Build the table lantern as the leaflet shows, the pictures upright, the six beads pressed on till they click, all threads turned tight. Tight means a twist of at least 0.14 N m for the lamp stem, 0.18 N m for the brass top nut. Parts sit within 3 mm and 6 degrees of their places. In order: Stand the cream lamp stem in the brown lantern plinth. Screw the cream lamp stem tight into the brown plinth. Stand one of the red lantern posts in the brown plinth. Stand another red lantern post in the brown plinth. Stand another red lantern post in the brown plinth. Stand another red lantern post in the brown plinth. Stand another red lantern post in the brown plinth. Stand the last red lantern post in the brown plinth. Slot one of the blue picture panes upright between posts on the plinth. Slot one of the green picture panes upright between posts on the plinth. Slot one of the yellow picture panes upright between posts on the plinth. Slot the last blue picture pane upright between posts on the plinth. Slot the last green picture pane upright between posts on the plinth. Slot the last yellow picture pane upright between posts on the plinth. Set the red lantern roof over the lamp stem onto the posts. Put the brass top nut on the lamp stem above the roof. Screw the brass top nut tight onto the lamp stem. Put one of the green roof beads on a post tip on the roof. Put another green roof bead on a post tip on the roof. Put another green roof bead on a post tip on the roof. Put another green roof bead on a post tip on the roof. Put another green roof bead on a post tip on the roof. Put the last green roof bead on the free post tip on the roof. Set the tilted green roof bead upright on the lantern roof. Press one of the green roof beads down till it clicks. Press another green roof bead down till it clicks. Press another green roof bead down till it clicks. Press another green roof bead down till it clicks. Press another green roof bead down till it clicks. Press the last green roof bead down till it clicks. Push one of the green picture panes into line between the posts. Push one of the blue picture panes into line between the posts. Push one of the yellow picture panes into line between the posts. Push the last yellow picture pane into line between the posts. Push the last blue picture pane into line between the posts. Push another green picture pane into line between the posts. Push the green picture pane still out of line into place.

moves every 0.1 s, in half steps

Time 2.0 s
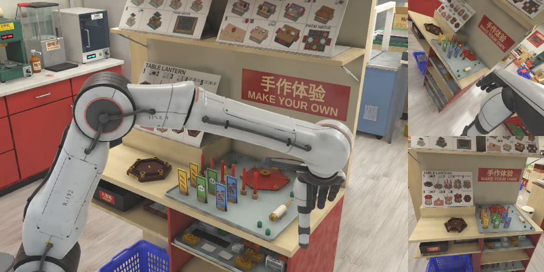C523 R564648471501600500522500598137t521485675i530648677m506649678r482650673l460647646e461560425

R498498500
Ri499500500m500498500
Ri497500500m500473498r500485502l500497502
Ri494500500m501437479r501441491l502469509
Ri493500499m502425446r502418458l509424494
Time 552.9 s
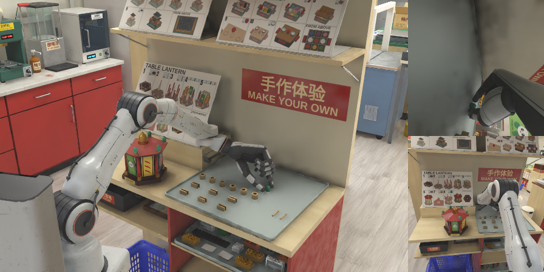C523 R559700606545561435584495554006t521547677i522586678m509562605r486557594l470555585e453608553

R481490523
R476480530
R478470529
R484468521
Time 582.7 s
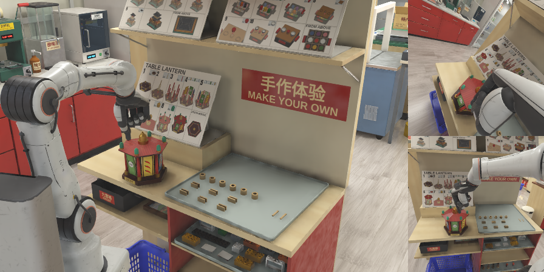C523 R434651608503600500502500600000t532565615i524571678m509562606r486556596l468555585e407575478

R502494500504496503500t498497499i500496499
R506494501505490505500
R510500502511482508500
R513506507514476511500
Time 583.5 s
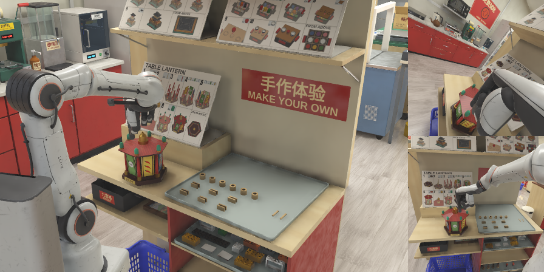C523 R438653612487598518470479593000t530562614i524568677m509562606r486557594l469555585e407574486

R517514509518472514500
R515520507514478511500
R509528504509484508500
R504528503503492505500
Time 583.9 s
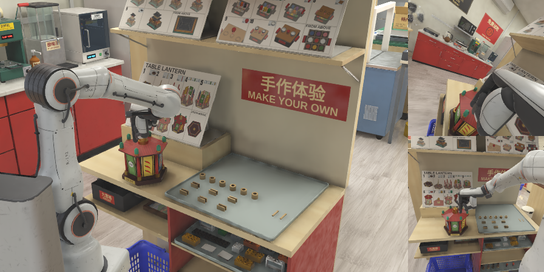C523 R440658614477594524458469585000t530562614i524568677m509562606r486557594l469555585e413573496

R502518500502498502500
R500508498
hold
hold
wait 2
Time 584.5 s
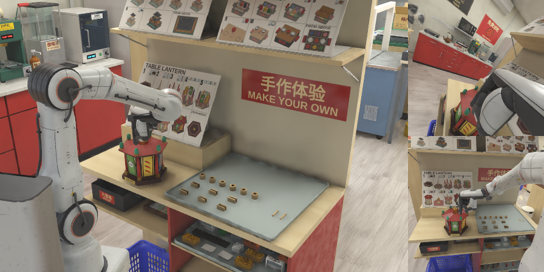C523 R440660614477594524459468585000t530562614i524568677m509562606r486557594l469555585e415573498

hold
hold
R500510498
R501520496
R500524498
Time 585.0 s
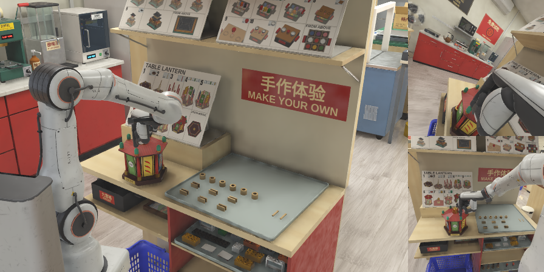C523 R440663614477594524459468585000t530562614i524568677m509562606r486557594l469555585e415573498

R500520500
R500520500
R502526500
hold
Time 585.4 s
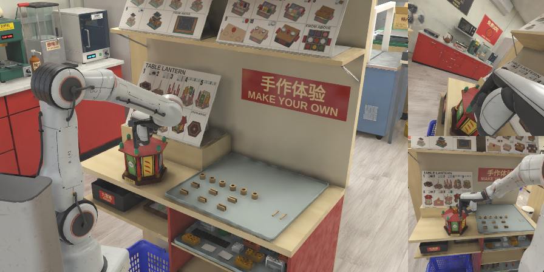C523 R440664615476594525459467585000t530562614i524568677m509562606r486557594l469555585e416573499

R500524498
Ri500499500
hold
hold
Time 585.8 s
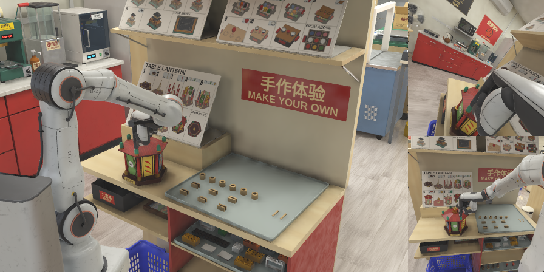C523 R440664615476594525459467585000t530562614i525567677m509562606r486557594l469555585e416573499

R500528498i500501500
R500530498
hold
Ri499503501
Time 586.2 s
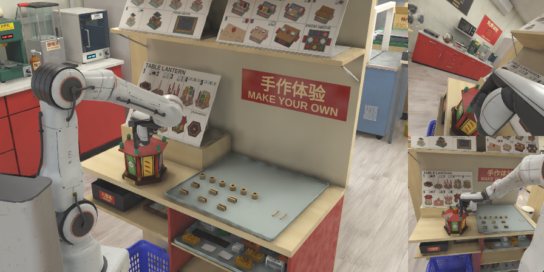C523 R440664615476594525459467585000t530562614i525566676m509562606r486557594l469555585e416573500

hold
Ri499504501
R500526498
R500510498
R502494498i499505502
R514482503
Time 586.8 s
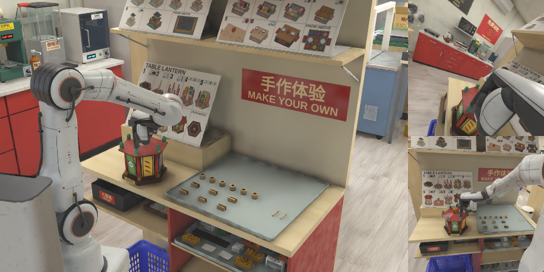C523 R440663614477594524459468585000t530562614i524567677m509562606r486557594l469555585e416574499

R531476508
R556484519i500499500
R576496527i500497499
R574502526
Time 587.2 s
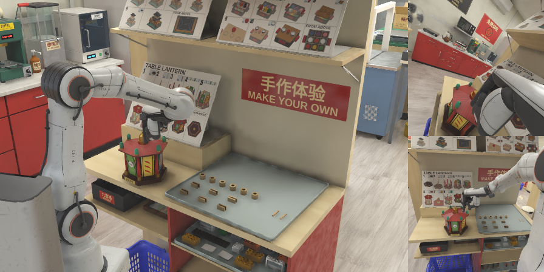C523 R452660618477594524458468585000t530562614i524568677m509562606r486557594l469555585e422574505

R557504521
R531512510
R509520504
R500522500
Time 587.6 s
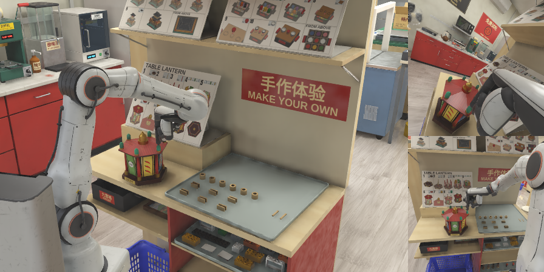C523 R460663622476594524458468585000t530562614i525566676m509562606r486557594l469555585e428576511

R496522499
R496524499
R496530499i499503501
Ri499504501
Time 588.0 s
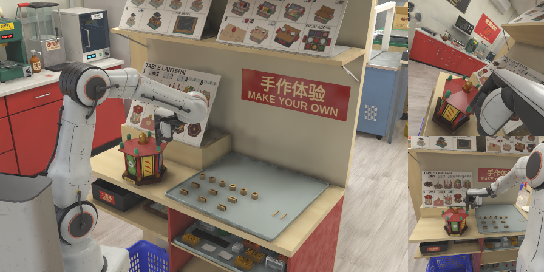C523 R460664622476594525459467585000t530562614i525565676m509562606r486557594l469555585e428576511

Ri499505502
hold
Ri499505502
R498526500i499504501
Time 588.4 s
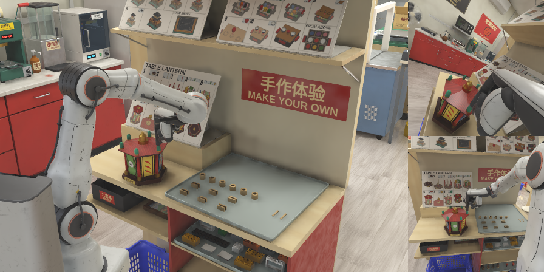C523 R460664622476594525459467585000t530562614i525566676m509562606r486557594l469555585e428576511

R498512498i499505502
R500494500i499506502
R501484514
R504478533
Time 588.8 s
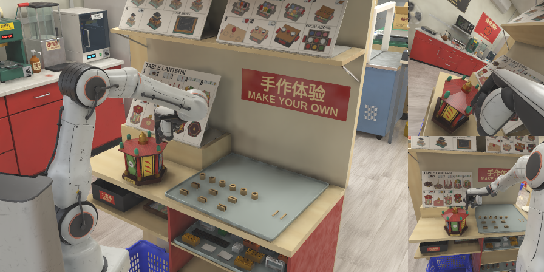C523 R460662623477594524459468585000t530562614i524571678m509562606r486557594l469555585e428576511

R510484557i500498499
R515492574i501497499
R513500574
R509504559i500499500
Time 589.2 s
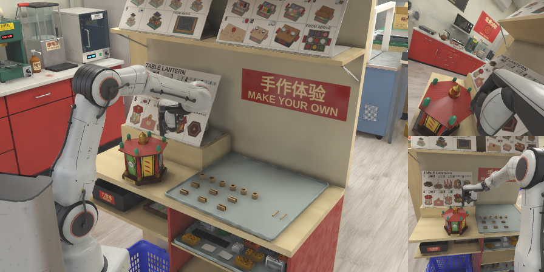C523 R463660638476594523458469585000t530562614i525569677m509562606r486557594l469555585e434580521

R504510533
R500518510
R498520498
R499522496
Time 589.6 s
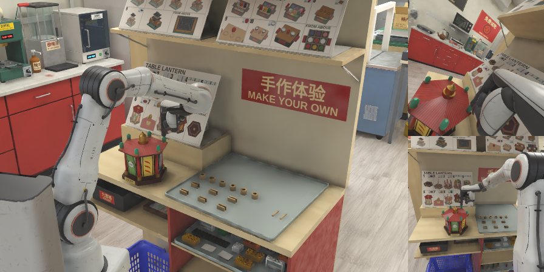C523 R463663642476594524458468585000t530562614i524568677m509562606r486557594l469555585e436582525

R499526496
R497532495
hold
Ri500499500
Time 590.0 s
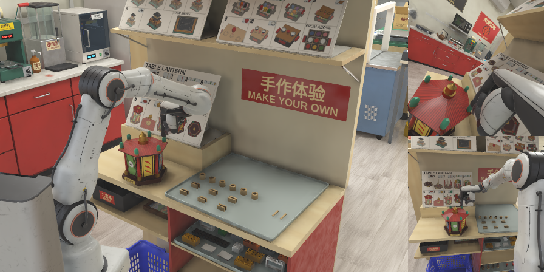C523 R463664642476594525459467585000t530562614i524569677m509562606r486557594l469555585e436582524

hold
R496530497
R496530497496498499500
R499528496
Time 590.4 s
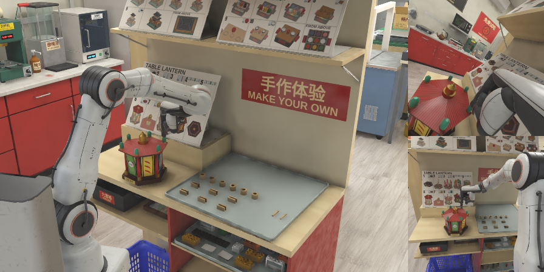C523 R463664642476594525459467585000t530562614i524568677m509562606r486557594l469555585e436582525

R499512496
R498494500
R488484508
R474478520
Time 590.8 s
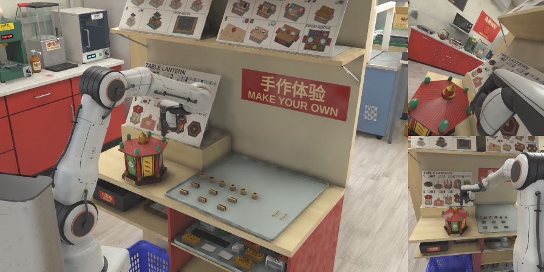C523 R462662643476594524458468585000t530562614i525566676m509562606r486557594l469555585e436582525

R455482536
R438494547
R438500547
R450500537
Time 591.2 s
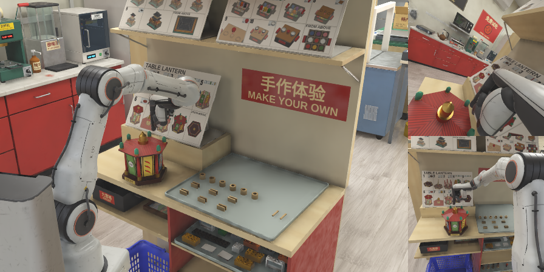C523 R451661653476594523458469585000t530562614i525566676m509562606r486557594l469555585e433582528

R474508520
R489518504
R498522498
R499522496i500502501
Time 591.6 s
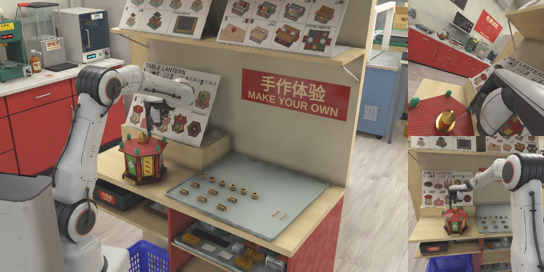C523 R447663656476594524458468585000t530562614i525566676m509562606r486557594l469555585e432583529

R501526494
R501532494i500503501
R499534496i499502501
R499532496i499501500
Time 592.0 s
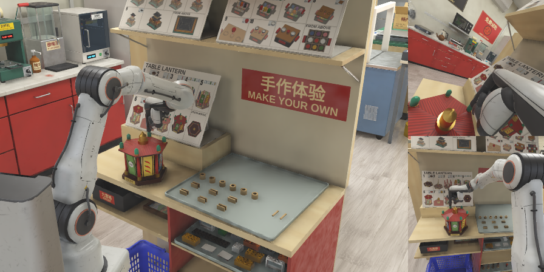C523 R447664655476594525459467585000t530562614i525568677m509562606r486557594l469555585e432583529

hold
hold
R500512498i499503501
R498496500i499504501
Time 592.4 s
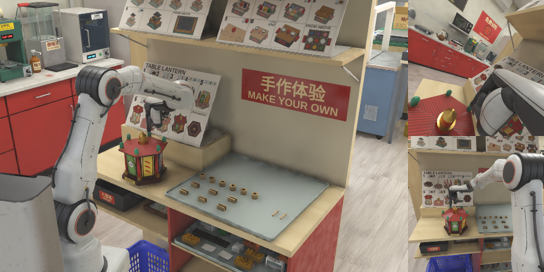C523 R447663655476594524458467585000t530562614i524568677m509562606r486557594l469555585e432583529

R485484495i499503501
R468478488
R443482477i500501500
R424492470
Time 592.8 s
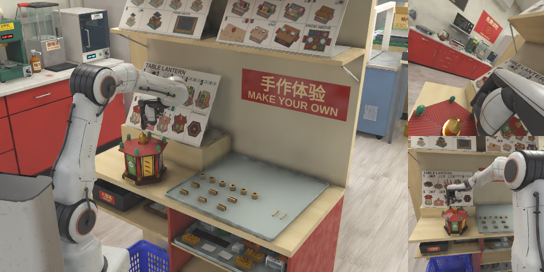C523 R440660653476594524458468585000t530562614i524569677m509562606r486557594l469555585e428580525

R428496470
R442500475i500499500
R466512484i500498500
R489520492i500499500
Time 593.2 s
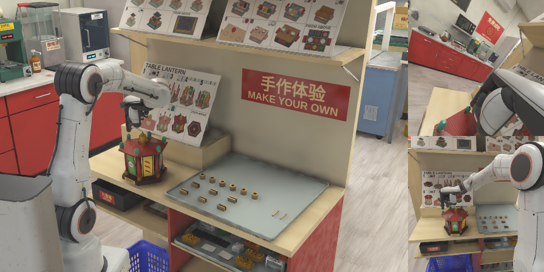C523 R428661648477594524458468585000t530562614i524568677m509562606r486557594l469555585e423577518

R500522498
R502522498
R503526496
R503532494i500502501
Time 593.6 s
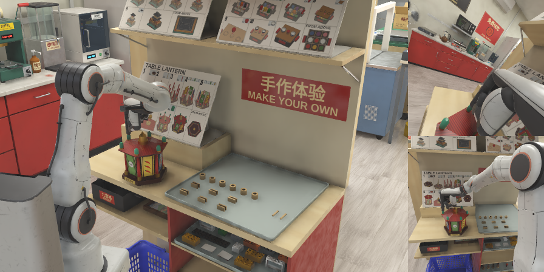C523 R428663648476594525459467585000t530562614i525567676m509562606r486557594l469555585e423577519

R503532496
hold
R500530498
Ri500499500
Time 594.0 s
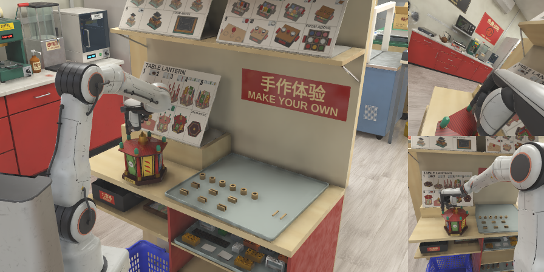C523 R428664648476594525459467585000t530562614i525569677m509562606r486557594l469555585e423577519

hold
Ri499499500
R500520498
R500502500
